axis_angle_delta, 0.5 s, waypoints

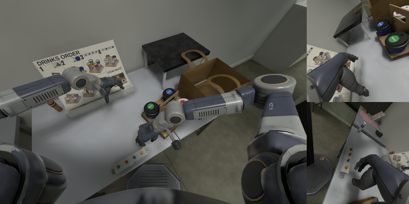R 264 27 139, 0 0 -100, -27 96 0, 28, tips 15 25 125, 24 68 125, 6 68 125, -10 40 66, -22 39 60. L 513 218 197, 1 0 -100, -83 55 -1, 96, tips 15 12 123, 24 -106 124, 6 -106 125, -10 -40 66, -21 -39 60. Base. Head 0 56. Camera 105 1 723, 56 0 -83, 0 -100 0

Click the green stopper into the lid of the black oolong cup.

right position: -4.1 6.2 -1.7; rotation: 0.01 0.00 1.00 20.9; gripper: 2.8; thumb: 0.0 0.0 0.0; index: 0.0 0.0 0.0; middle: 0.0 0.0 0.0; ring: 0.0 0.0 0.0; little: 0.0 0.0 0.0
left position: -1.2 6.3 0.7; rotation: 0.04 0.07 1.00 4.6; thumb: 0.0 0.0 0.0; index: 0.0 0.0 0.0; middle: 0.0 0.0 0.0; ring: 0.0 0.0 0.0; little: 0.0 0.0 0.0
base: 0.0 0.0 0.0
